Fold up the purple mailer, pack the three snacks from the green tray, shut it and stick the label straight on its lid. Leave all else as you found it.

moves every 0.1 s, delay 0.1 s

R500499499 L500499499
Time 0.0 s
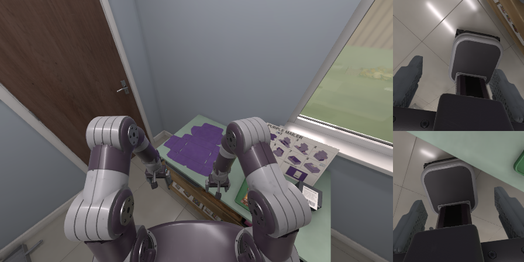C544 R528687324500600499600500501094e533562307 L451678332500600500600500500094e451557304

B502502498
B506509492
B512517483
B518525475
B523533468
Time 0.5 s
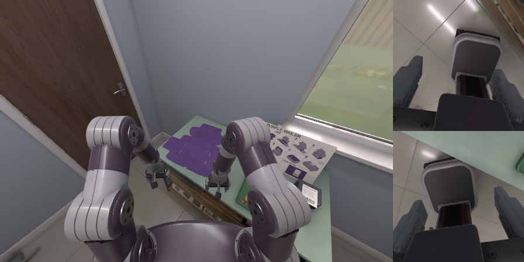C543 R527687325500600500600500501094e532562308 L450678333500600500600500500094e451557304

B529539461
B533544456
B536548452
B539552448
B540553447
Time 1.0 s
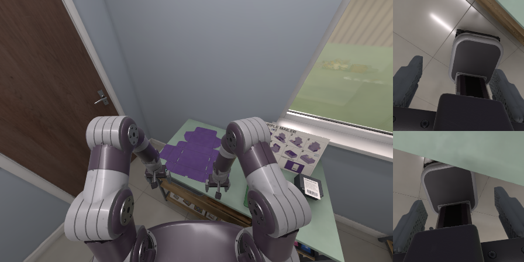C544 R527687324500600500600500501094e534562306 L451678333500600500600500500094e452557301

B540553446
B539552447
B538550450
B535546454
B531542458
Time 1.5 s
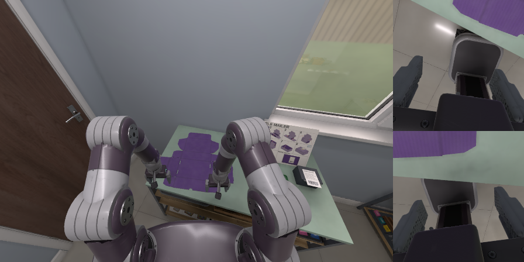C544 R528687324500600499600500501094e533562307 L451678333500600499600500500094e452557304

B526536465
B520529472
B514520480
B509512488
hold
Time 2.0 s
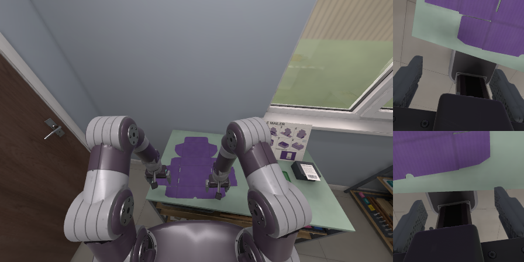C544 R528687323500600499600500501094e534562306 L452678332500600499600500500094e453557303

L502499499
hold
hold
hold
hold
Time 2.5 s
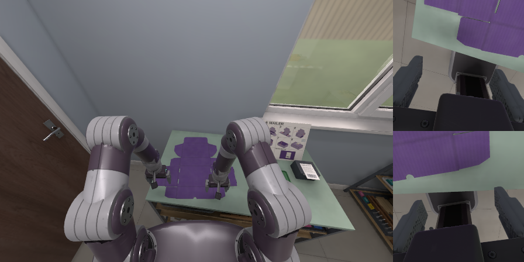C544 R528687324500600499600500501094e532562307 L451678333500600500600500500094e451557304

hold
hold
R508507520501500500460 L499510518501500500460
R515515541501500500460 L497521537501500500460
R518519550500501500460 L496526545501500500460
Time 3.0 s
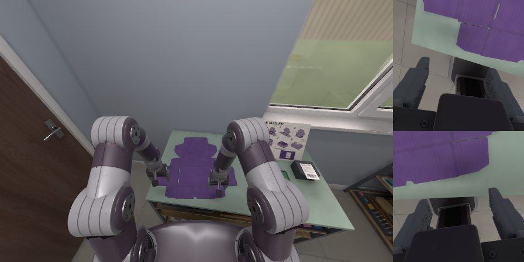C544 R529688328500600500600500501080e534564310 L451680336500600500600500500077e451559307

R519519550501501500460 L496525546502500500460
R519518549502500500460 L496524544503500500460
R519517547 L496523542503500500478
R519517547502501499500 L496523543503500501500
R518518549 L496525544503501501500
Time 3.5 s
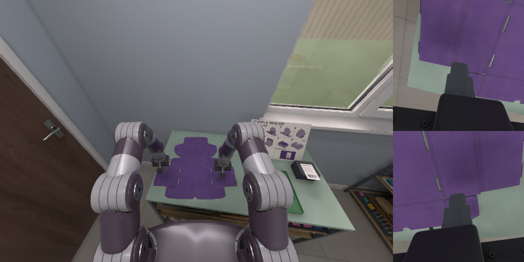C544 R539700357499600500600501500000e541578323 L448695362500600502600500500000e449577322

R518518549502500500500 L496525544503501500500
R518518549503500500500 L496524544503500500500
R518518548 L496524544503500500500
R517519545502501499500 L496525540503500500500
R512525533 L498529527
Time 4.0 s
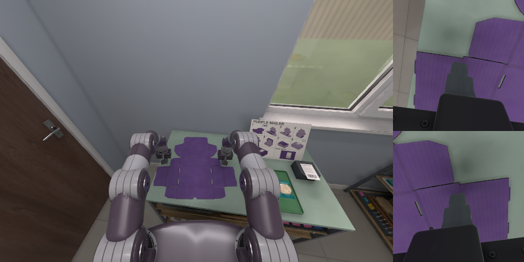C544 R549710383500600502600500500000e548599333 L446709386500600505600500499000e448600332

R505530519502500500500 L500531514
R502521507 L501521505
R501509501 L501509501502500500500
R500503499 L500503499
R500503499 L500504498
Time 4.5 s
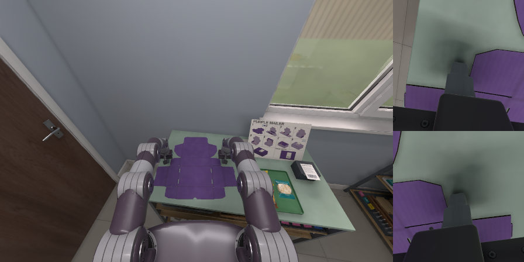C544 R551721390500600503600500499000e550617336 L446720392500600507600500499000e448617335

R500504500 L500504499
R500504500 L500503500
hold
hold
R498503500501500500500 L502502501
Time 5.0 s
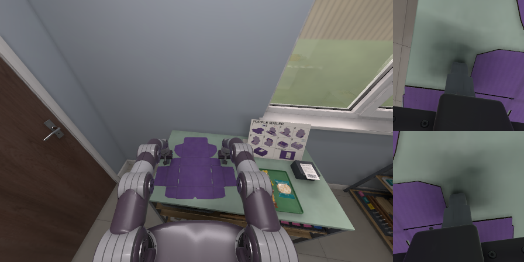C544 R551722391500600503600500499000e550620337 L446721393500600507600500499000e448619336

R497502501 L503502501
R495502501502500500500 L504501502
R495501502 L505501502
R494501502502500500500 L505501502
R494500502 L504500502
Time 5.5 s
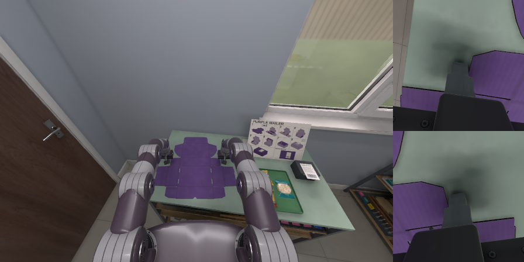C544 R550722392500600505600500499000e549619337 L447721393500600507600500499000e449620336

R495500501 L504500502
R496500500 L504500501
R496499499 L504499500
R496499499
R497499499501500501500 L504499499
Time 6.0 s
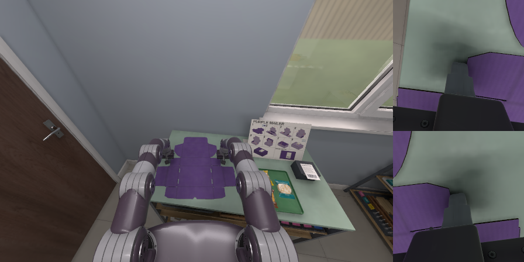C544 R549722392501600506600499499000e548618336 L448721393499600507600501499000e450620335

hold
R496497499 L504498499
R496495499 L504496499
R495492498 L504492499
R495490498 L505489498
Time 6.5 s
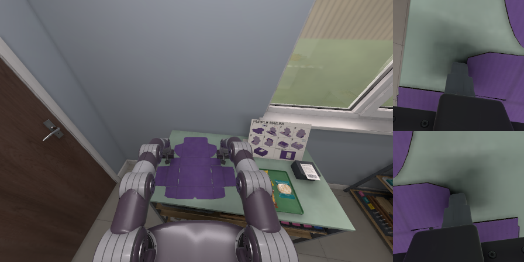C544 R549721392501600507600499499000e548617336 L449720393499600507600501499000e450619335

R494488499 L507487498
R492486499 L508486499
R491486499 L509487499
R490487499 L510488499
R488489499 L512489499
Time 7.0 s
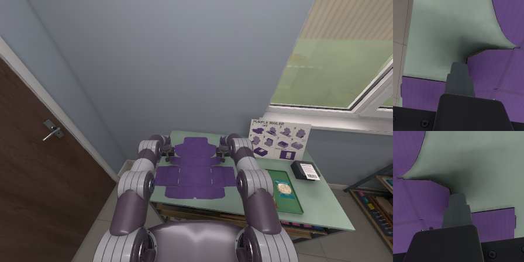C544 R547714392501600507600499499000e547611336 L451713394499600507600501499000e451613335

R487490499 L513489499
R486491499 L514490499
R485492499 L515492499
R484492499 L516493499
R483494499 L517494499
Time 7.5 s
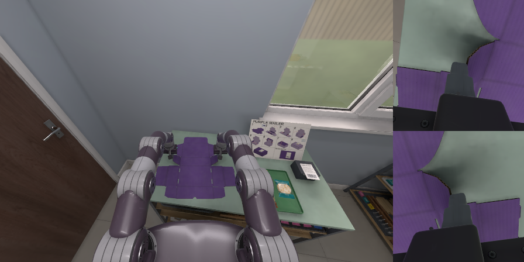C544 R541707393501600507600499499000e544605336 L457706394499600507600501499000e454607335

R482494498 L516492499
R481493498 L517492498
R482495498 L517494498
R484498498 L516497499
R486501499 L515501499
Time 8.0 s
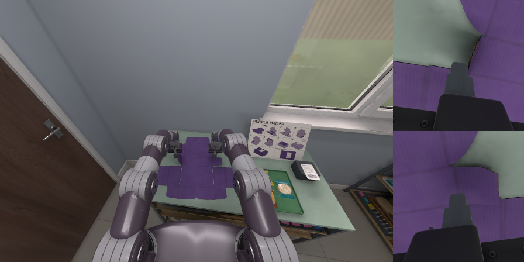C544 R532704392500600507600500499000e538603334 L466704393500600507600500499000e459604334

R487505500 L514505499
R485510499 L515510499
R484513499 L515514499
R485517499 L515517499
R487520499 L514520499
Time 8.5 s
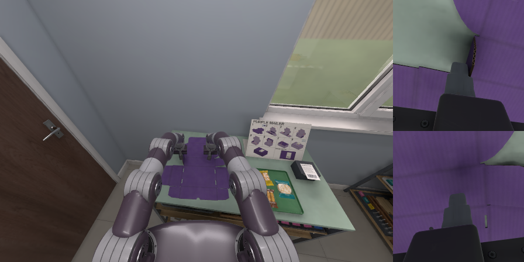C544 R524709392500600507600500499000e534608334 L473708393500600507600500499000e464609334

R490520499 L510523498
R492520501 L507530498
R495517503 L504533498
R498506501 L503510502
R501478498 L500480497
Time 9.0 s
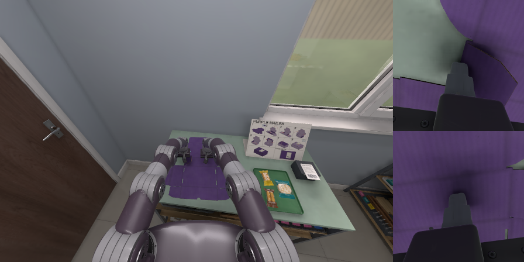C544 R519720392500600506600500499000e531619333 L478719393500600506600500499000e467621333

R504453496 L497455496
R508445493 L492445494
R512452487498500500500 L487451487499500500500
R522472474496500500500 L478471474497500500500
R531492461495500500500 L469491461495500500500
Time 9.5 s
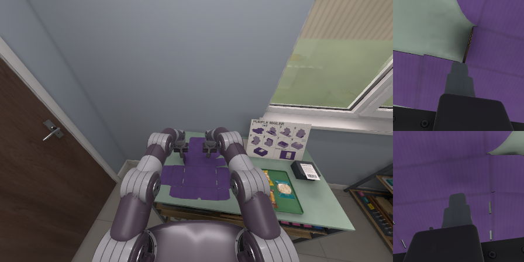C544 R523698389500600507600500499000e532598332 L474698390500600507600500499000e465600332

R534503454495500500500 L466502455494500500500
R532506452494500499500 L467506452494500500500
R528511450494500499500 L471510450494500501500
R524516449494500500500 L475514449494500501500
R523518449494500500500 L477517449494500500500
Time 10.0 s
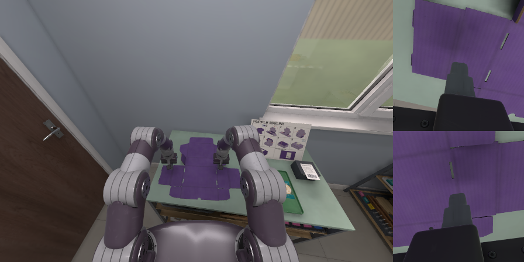C544 R538701366500600499600500499000e542586327 L459700368500600498600500499000e456587327

R523518449494500500500 L477518449494500500500
R522518449494500499500 L478518449494500501500
R520519452495500499500 L480519452495500501500
R514526465496500500500 L486525464496500500500
R507530480 L493529479
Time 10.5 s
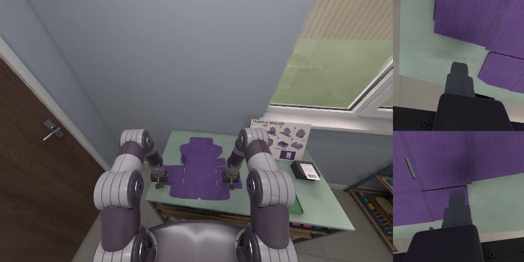C544 R551713337500599488600500499000e550587326 L445712339500599488600500499000e447588325

R502522491 L497522491
R501509497 L499510498
R500503498 L500503499
R500503499 L500502498
R500504499499500500500
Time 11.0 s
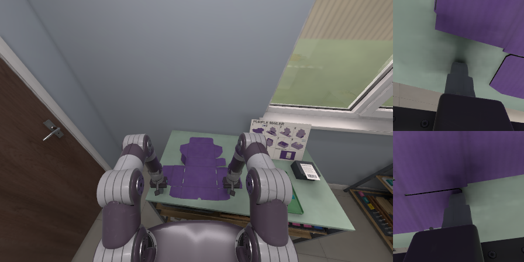C544 R552721334500599487600500499000e552595328 L444721336500599487600500499000e445596327

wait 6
L501499500
hold
hold
hold
R500505499 L500501500
R500507499 L500503500
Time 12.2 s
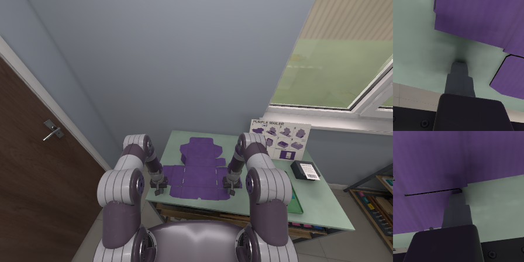C544 R552721335500599486600500499000e552595328 L444721336500599487600500499000e446596328

hold
hold
R500485498 L500480500
R500462498 L500456500
R500447499 L500443498
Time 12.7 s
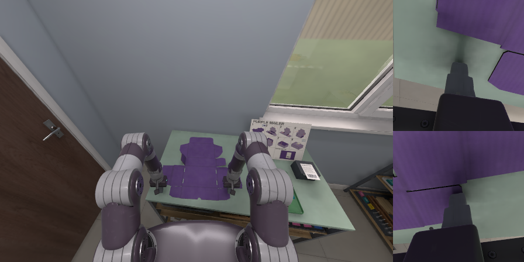C544 R552716334500599486600500499000e552593327 L444715336500599487600500499000e445593326

R500446499 L502445498
R502453510501501500500 L512457508499500498500
R504465525501501500500 L525473520499500496500
R507480540502501500500 L535489530500501495500
R508491550503501500500 L541500535501501493500
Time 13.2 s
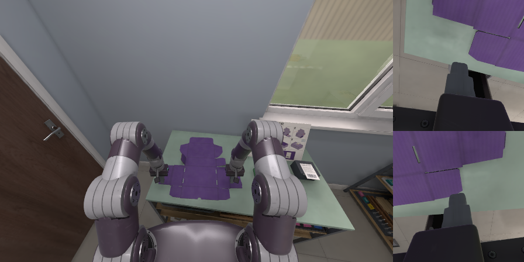C544 R553693342500599489600500498000e551573319 L452693342503599487600497499000e449574319

R509496553504501500500 L544505536502501492500
R508497552504502499500 L544506535502501492500
R508496552505502499500 L543506535502501493500
R508497552505501500500 L543505536503501493500
R508500550505501500500 L544505536503501492500
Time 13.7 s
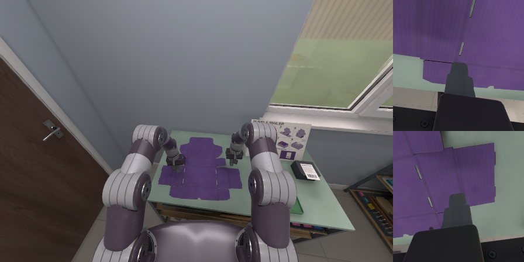C544 R558691370500600495600500496000e553581325 L475696361515598489599485497000e459583325

R507505545505501500500 L542507535502501492500
R503516529 L533515527502501493500
R500526512 L524523519
R499530503 L512528509502500497500
R498530500 L503531502
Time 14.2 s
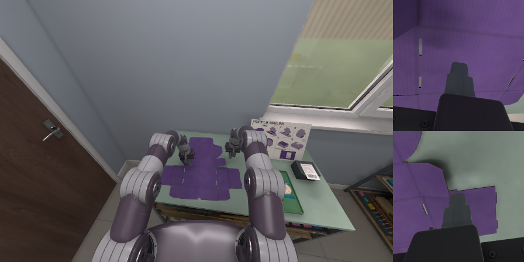C544 R560700386500600499600500495000e555597332 L492704375524597491597475495000e467600330

R498531499 L500533499
R498529499 L500531499
R499519499 L500520499
R499508499 L499509499
R499503498 L499504499
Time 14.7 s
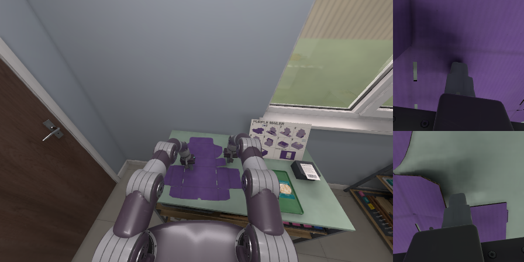C544 R560714386500600499600500495000e555610334 L493719376525596492596474494000e467614332

R499502499 L499503499500500500500
R500502499 L500503499
R500502499 L500503500
R500502499 L500504499
L499505499
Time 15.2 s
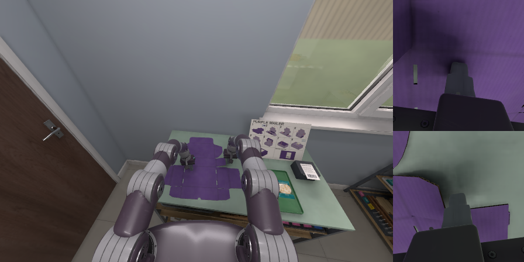C544 R560716387500600500600500495000e555611335 L493720376525596492596474494000e467616333

hold
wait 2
R499499500
R498498500
hold
hold
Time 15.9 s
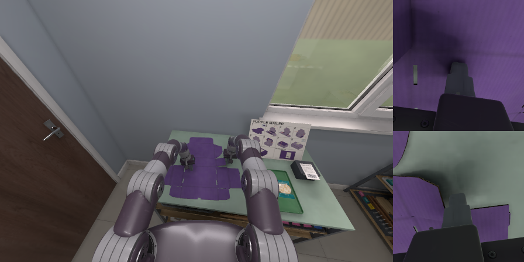C544 R559716387500600500600500495000e554612336 L493720377525596492596474494000e467616333

hold
R496500501
R493499503
R489496504502500500500
R487493503504500500500
R488491501
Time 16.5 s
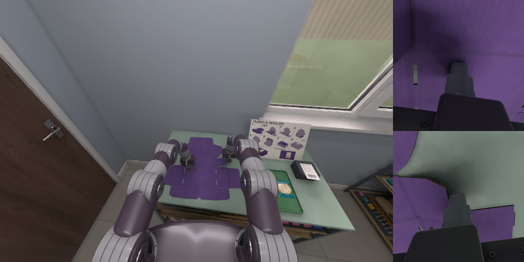C544 R557715388500600501600500495000e553612336 L493720377525596492596474494000e467616333

R487490500 L500505498
R486490500
R485491500
R483492500
R482493500
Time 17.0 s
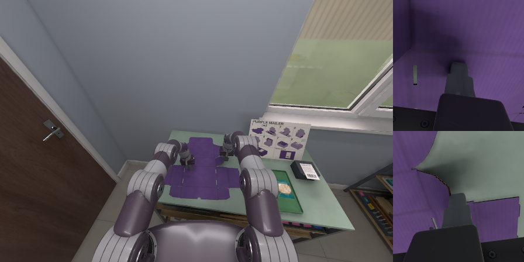C544 R551709389500600503600500495000e549605335 L492720377525597492597475494000e467616334

R482493500
R482493500
R483496500
R484498500
R484502500
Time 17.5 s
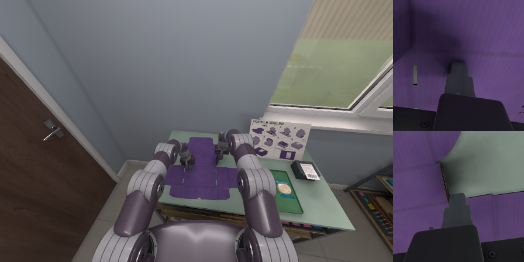C544 R542705389500600503600500495000e544603335 L493720377525596492596474494000e467616333

R484506501
R484510501
R484513501
R485516500
R487517500
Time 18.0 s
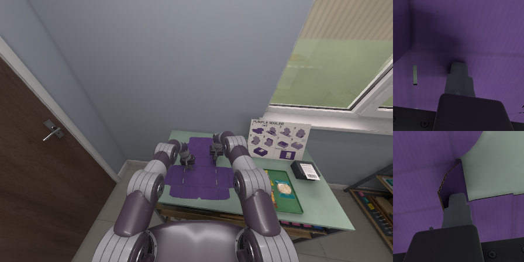C544 R534710390500600503600500494000e539607335 L493720377525596492596474494000e467616333

R490518500
R492518500
R495515500
R498506500
R501482500
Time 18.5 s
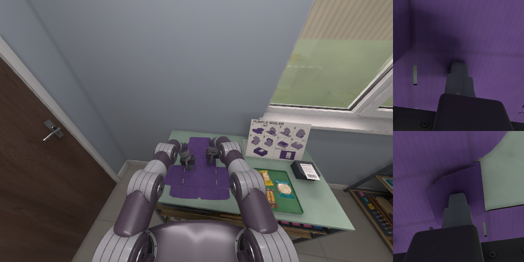C544 R529719390500600503600500495000e536617335 L493720377525596492596474494000e467616333

R502459499
R503447499
R503450499
R502468500
R501488499
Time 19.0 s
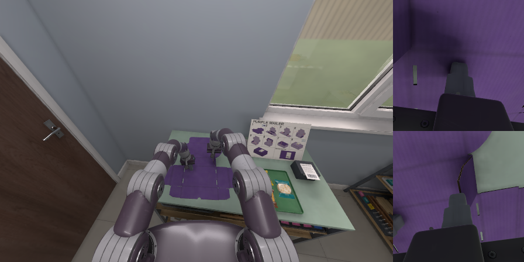C544 R530700390500600504600501495000e537600334 L493720377525596492596474494000e467616333

hold
hold
hold
hold
hold
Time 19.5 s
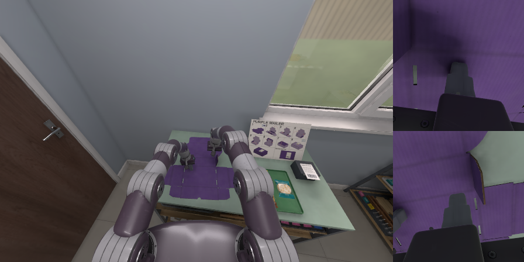C544 R530697390500600503600500495000e537598333 L493720377525596492596474494000e467616333

R507500480 L500481498
R514500461 L500458497
R516498452499500500500e508467489 L497446494500500501500e500475498
R516498450 L492450487500500502500
R516499451 L480467474502500505500
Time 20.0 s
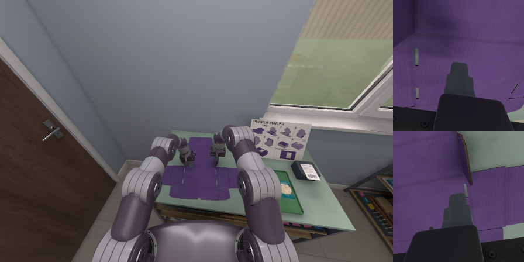C544 R535698376500600503600500495000e539587328 L492707375525596491597475494000e467604329

R516500452 L470487462502500507500
R516500453498500500500 L465496457502499508500
R516500453 L464497455502499509500
R517500453 L464498454501500509500
R517502453498500499500 L464499454501500509500
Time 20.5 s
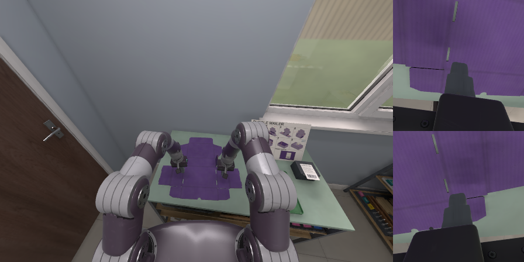C544 R544698351499600502600501495000e545576321 L477698357513599497599486495000e462585319

R520511460495500499500 L463505458500500509500
R524521469492500500500 L462514464498500508500
R525531481489500501500 L465528477495500505500
R523537492488500500500 L470539490493500503500
R515538497491500500500 L480542496494500502500
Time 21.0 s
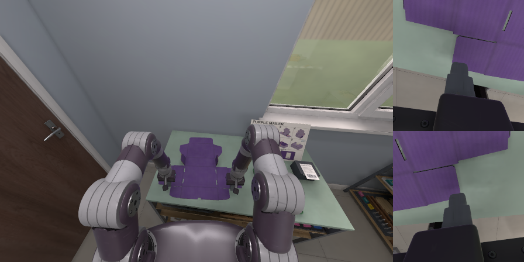C544 R555706333499600491600501495000e554581323 L457705339501600496600499495000e455583317

R507533499 L490538497497500501500
R502521498499500499500 L496525497
R500509498 L499511498
R500504499 L499504499
R500504500 L500503499500500500500
